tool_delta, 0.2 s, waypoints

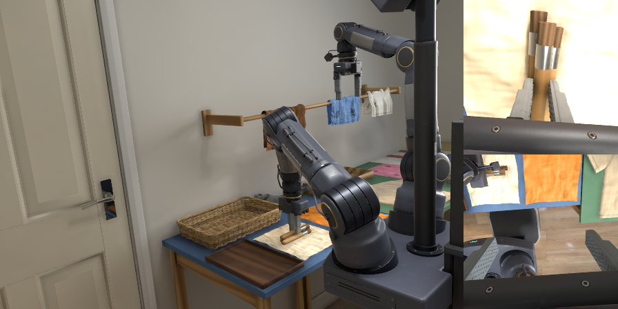R 421 117 1481, 0 100 0, 76 0 65, 110. L 184 595 1415, 0 100 0, 63 0 -78, 18. Base. Camera 631, -2 20 98, 100 9 0

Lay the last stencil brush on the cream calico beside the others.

R500500500500500500500 L500500501500500500515 B500500500
